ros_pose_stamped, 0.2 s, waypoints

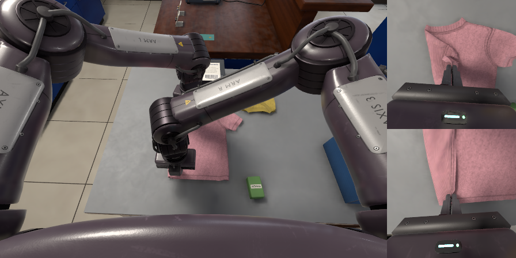R 335 49 23, 0 0 -100, -5 -100 0, 3. L 547 8 50, 0 0 -100, -29 -96 0, 3. Base. Head 0 57. Camera 126 0 605, 54 0 -84, 0 -100 0
right_pose: {position: {x: 0.3351, y: 0.0493, z: 0.0232}, orientation: {x: 1.000, y: -0.026, z: 0.002, w: 0.001}}
right_gripper: {position: 0.0026}
left_pose: {position: {x: 0.5467, y: 0.0084, z: 0.0500}, orientation: {x: 0.989, y: -0.147, z: 0.001, w: 0.001}}
left_gripper: {position: 0.0026}
base: {forward: 0.0000, left: 0.0000, turn_left: 0.000}
head: {pan: -0.001, tilt: 1.000}

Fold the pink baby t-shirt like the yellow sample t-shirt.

right_pose: {position: {x: 0.3351, y: 0.0493, z: 0.0231}, orientation: {x: 1.000, y: -0.026, z: 0.002, w: 0.001}}
right_gripper: {position: 0.0020}
left_pose: {position: {x: 0.5450, y: 0.0224, z: 0.0692}, orientation: {x: 0.994, y: -0.108, z: 0.001, w: 0.001}}
left_gripper: {position: 0.0011}
base: {forward: 0.0000, left: 0.0001, turn_left: 0.000}
